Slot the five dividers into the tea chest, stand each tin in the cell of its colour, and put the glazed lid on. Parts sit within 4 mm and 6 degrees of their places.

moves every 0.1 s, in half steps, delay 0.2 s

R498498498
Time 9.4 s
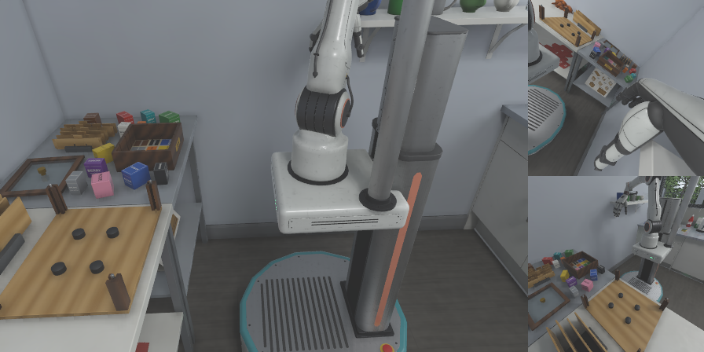C534 R572584573500600500400500496136t521485675i530648677m506649678r482650673l460647646e556507489

hold
Ri501500500m501500500r500485502l500497502
Ri503500500m502500500r501441491l502469509
Ri503500500m503500500r502417458l509424494
Rr503431425l510414454
Rr502469435l506446436
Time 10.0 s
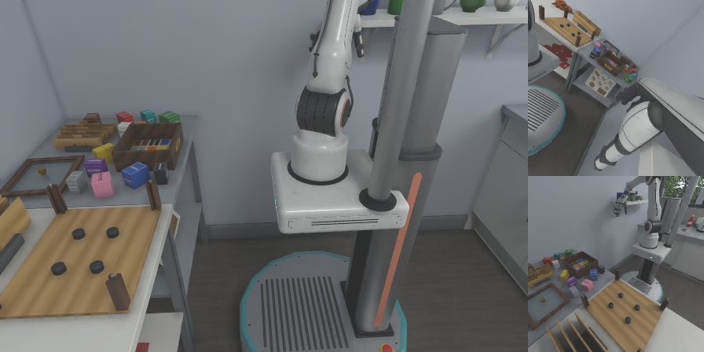C534 R572584573500600500400500496136t521485675i532648677m507649678r483607670l462626654e556507489

Rl501487452
Rr501500492l499502479
Ri501498501r501500497l501502491
R492500497t500506501i501491501m500494500
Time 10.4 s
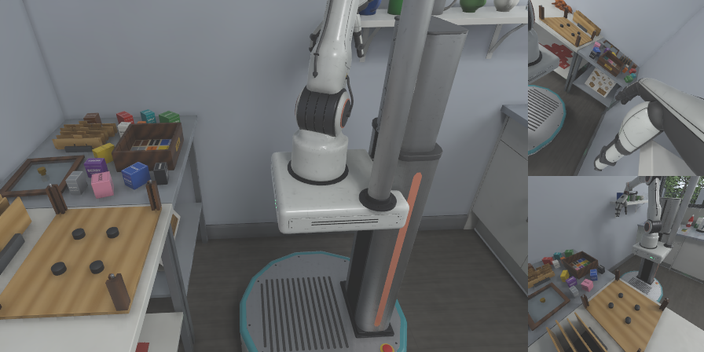C534 R572584573500600500400500496136t521484675i533648677m509649678r485557597l469554593e556507489

R481500494500504500500t500511502i500486501m500488500
R462498489500508500500t500512501i500488500m500488500
R441498483498512500500t500513500i500490499m500488500
R417498478498516500500t500510500i500489500m500488500
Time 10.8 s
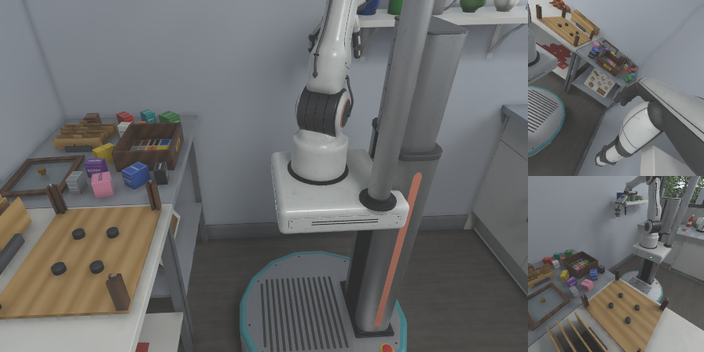C534 R570585573500600500400500498124t521493677i533636678m509640678r486557594l470556585e555507488

R396498475498522500500t500511500i500488500m500488500
R381496471498526502500t500512500i500487500m500488500
R373496468501526504500t500510500i500488500m500488500
R371498468501526504500t500510500i500488500m500488500
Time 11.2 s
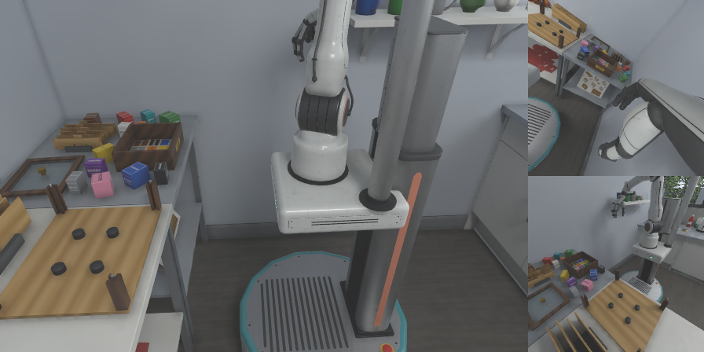C534 R551585568500600497401501512095t522507677i533622678m509625678r486557594l470556584e548503478

R369498468499528504500t500510500i500488500m500488500
R369498468499528504500t500510500i500488500m500488500
R371498468501528504500t500510500i500488500m500488500
R371498468501528506500t500510500i500488500m500488500
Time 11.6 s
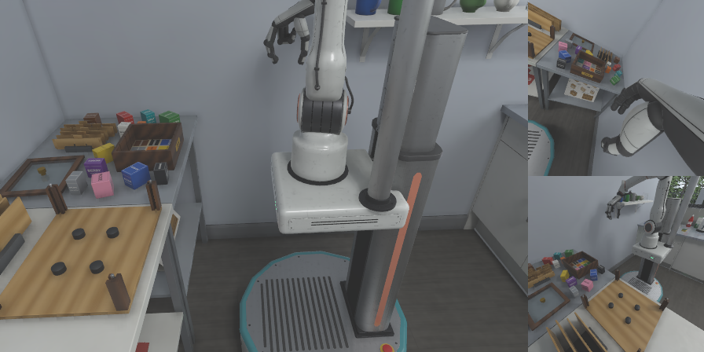C534 R523585562499600495405501532066t521520677i534606678m509609678r486557594l470556584e541501461

R371498468501528506500t500510500i500488500m500488500
R371500468501528506500t500511500i500487500m500488500
R371500468501528506500t500511500i500494500m500488500
R379504469501526506500t500512500i500495500m500494500
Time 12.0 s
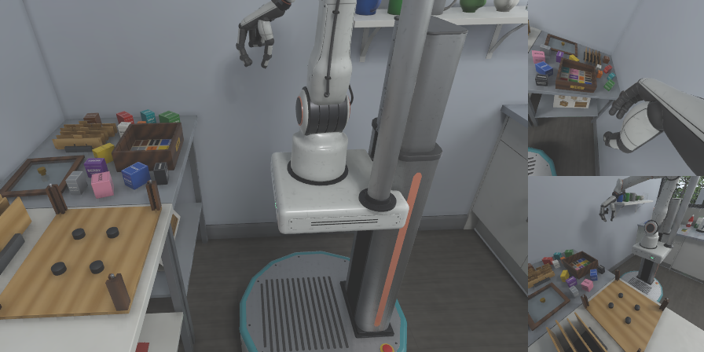C534 R494585556497600495414500552038t521533677i534590678m509594678r486557594l470556584e542502447

R386506472501524508500t500512500m500495500
R392510473503522508500t500505499i500495499m500497499r500500499
R398512475503522506500t500501500i500499500m500499500r499500500
R402514476501520504500t500502500i500501500
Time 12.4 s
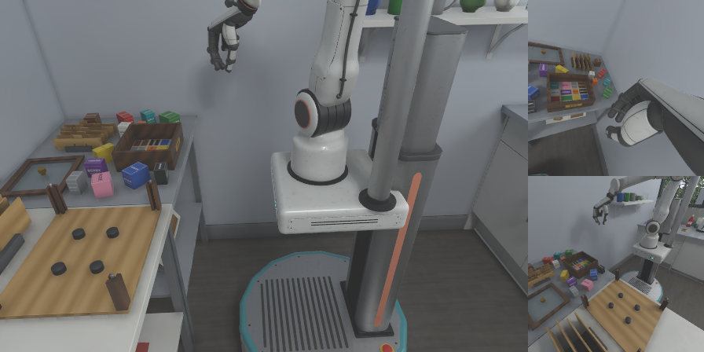C534 R468586550493600495426499567016t522547677i534583678m509584678r486557594l470556584e548502445

R406516478501520506500i500501500m501500500
R409518479501520506500
R409518479501518504500
R404524478501518504500
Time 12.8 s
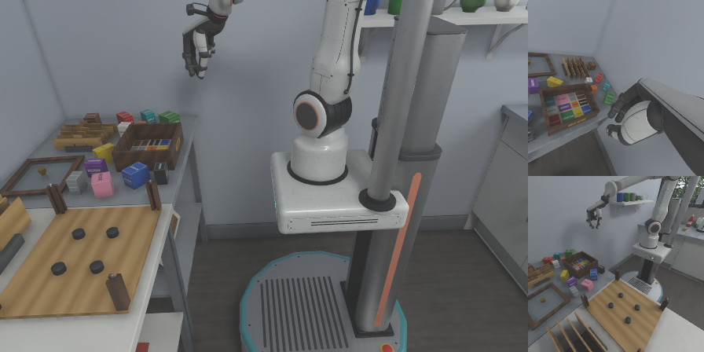C534 R450589545491600496436497577013t522549677i534583678m509584678r485557594l470556584e549501452

R402528476501520504500m499500500
R400530474501522504500
R388536474501524504500
R377542471501526506500
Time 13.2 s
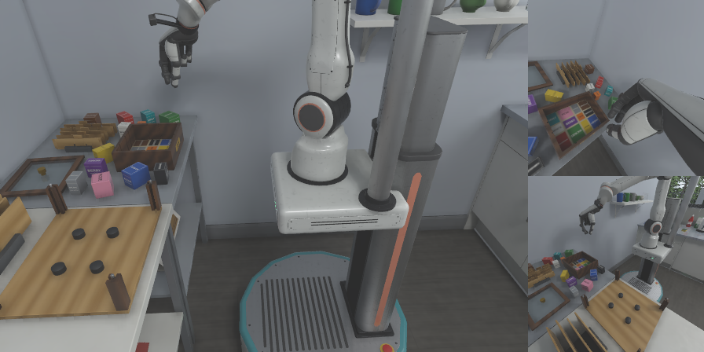C534 R429594540489599497448497585012t522550677i534583678m509583678r485557594l470556584e539501461

R371542470501528506500
R373536470503528506500
R373532470502528504500
R375530469501526504500
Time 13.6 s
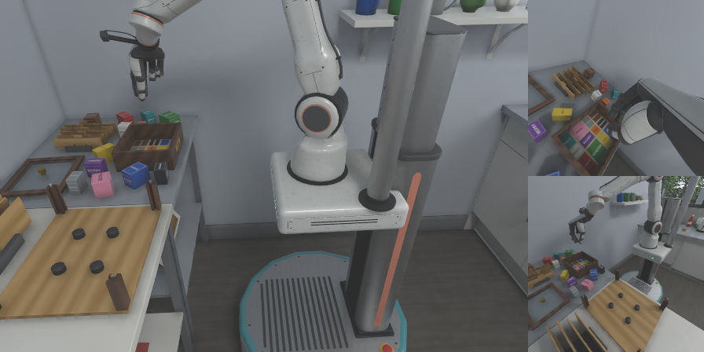C534 R399604534486599500469495595012t522550677i534583678m509583678r485557594l470556584e518504469

R379526471501526506500
R390520474503524506500
R408516477502518504500
R433510482501514504500
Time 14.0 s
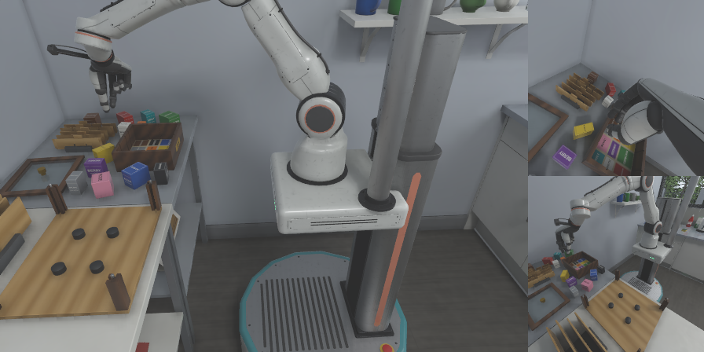C534 R371610528484599504489494599012t522550677i534583678m509583678r485557594l470556584e491517472

R458506489501508504500
R477502495501504504500
R490500499
hold
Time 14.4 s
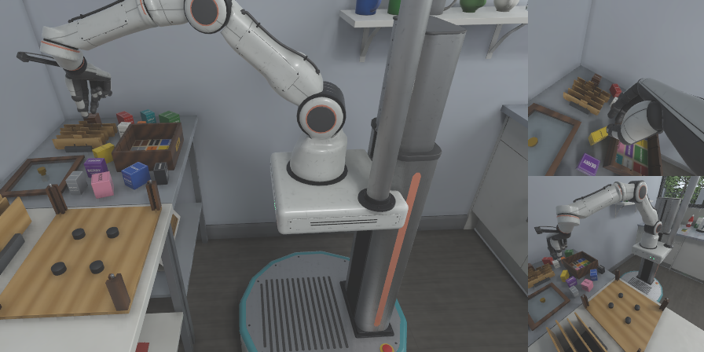C534 R358613524484598507499493600012t522550677i534583678m509583678r485557594l470556584e475530471

R502496500
hold
hold
hold
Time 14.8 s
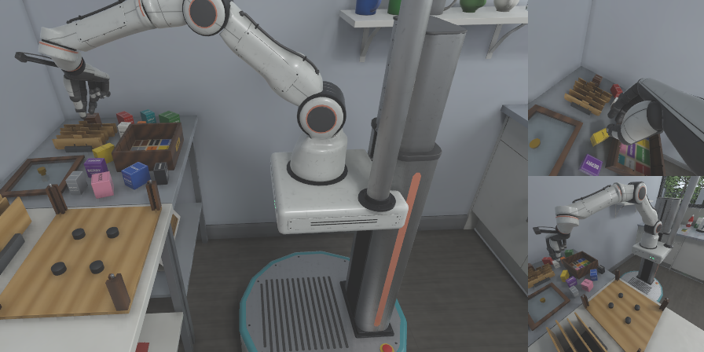C534 R357613524483598506499493600012t522550677i534583678m509583678r485557594l470556584e474532471

R502496500
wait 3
B501499500
B504494500
R502498502 B509484500
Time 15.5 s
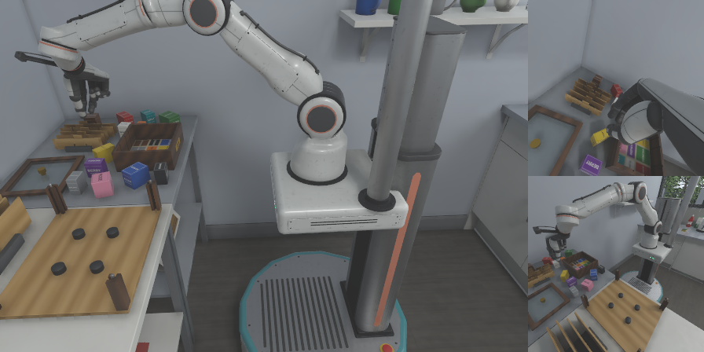C534 R357613524482598506499493600012t522550677i534583678m509583678r485557594l470556584e474532471

B516473500
B522463500
B526455500
B529449499
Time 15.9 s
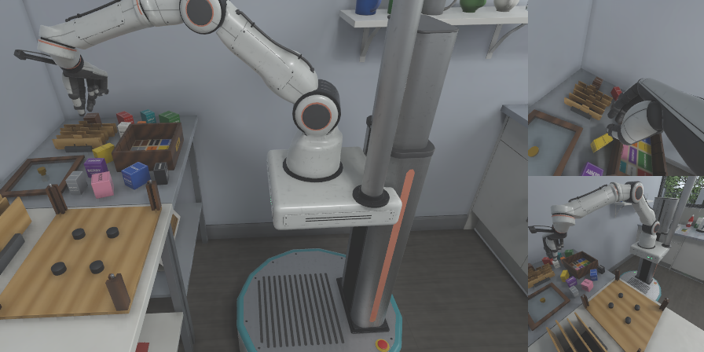C534 R353612530482598507499493600012t522550677i534583678m509583678r485557594l470556584e470532477

B531447499
B532446500
B532446500
B530449499
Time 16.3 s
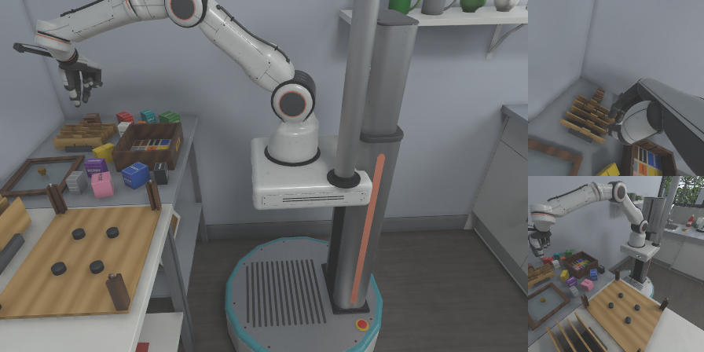C534 R340613552483598507499493600012t522550677i534583678m509583678r485557594l470556584e457532498

B527455499
B523462500
B517471500
B510482500
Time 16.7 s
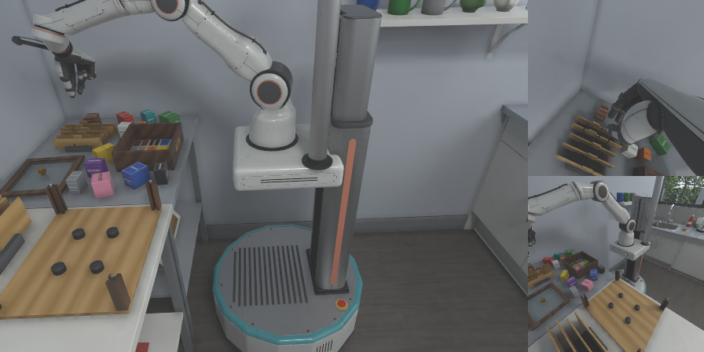C534 R327613572483598506499493600012t522550677i534583678m509583678r485557594l470556584e443531520

B504493500
hold
hold
hold
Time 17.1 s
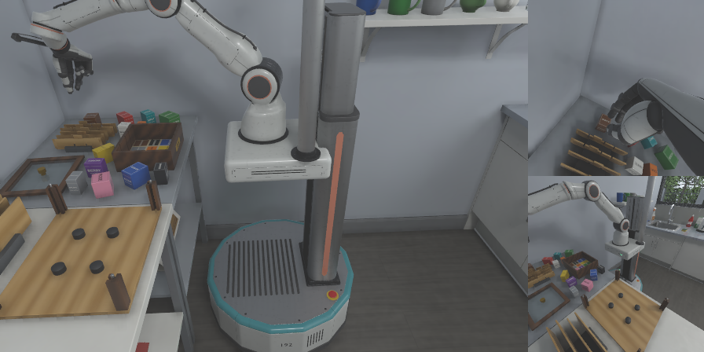C534 R320613583483598506499494600012t522550677i534583678m509583678r485557594l470556584e438531528

hold
hold
hold
R502498500
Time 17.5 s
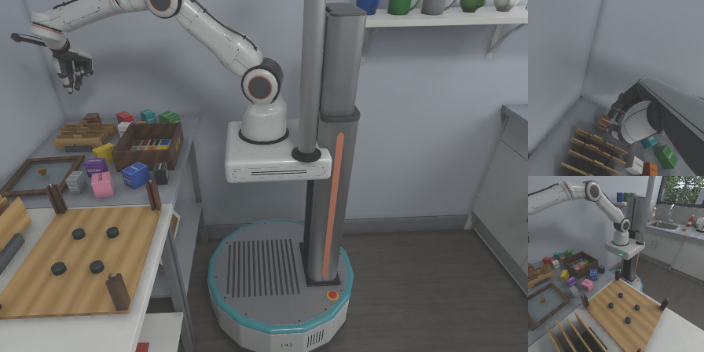C534 R321613582483598506499493600012t522550677i534583678m509583678r485557594l470556584e438531528

R502506500e498508500
R502520500e498522500
R502534500e498536500
R502546500e498544500
R502548500e498544500
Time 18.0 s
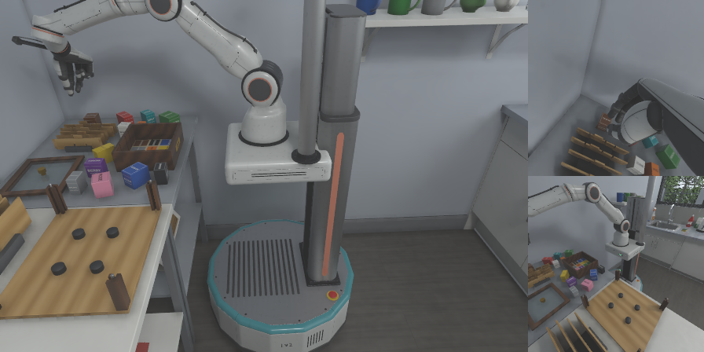C534 R321615582483598506499493600012t522550677i534583678m509583678r485557594l470556584e437533528

R502542500e498542500
R502534500e500540500
R504536499e500542500
R504542499e500544500
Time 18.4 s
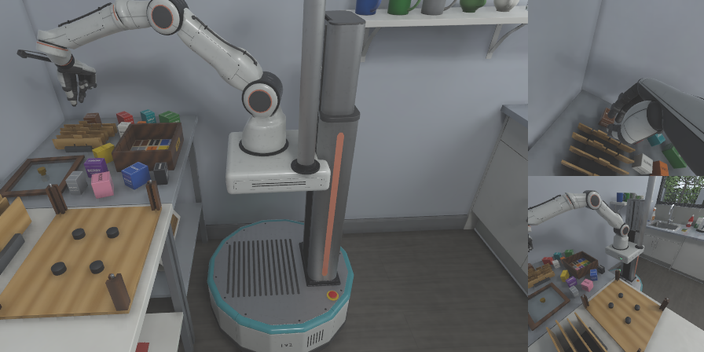C534 R320626582482598506499493600012t522550677i534583678m509583678r485557594l470556584e437543528

R502542500e498544500
R502536500e498542500
R502528500e500540500
R502518500e500532500
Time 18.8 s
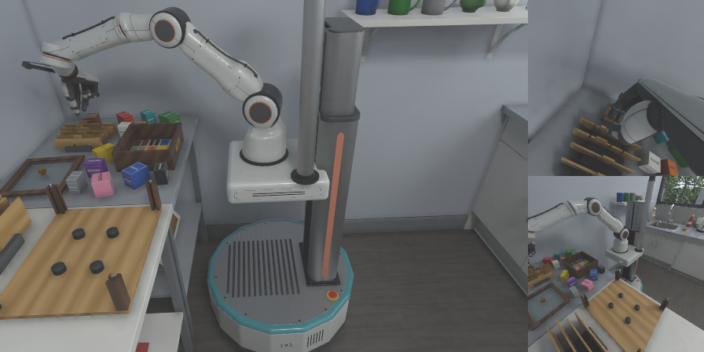C534 R321635582483598506499493600012t522550677i534583678m509583678r485557594l470556584e437552528

hold
hold
hold
R502500500
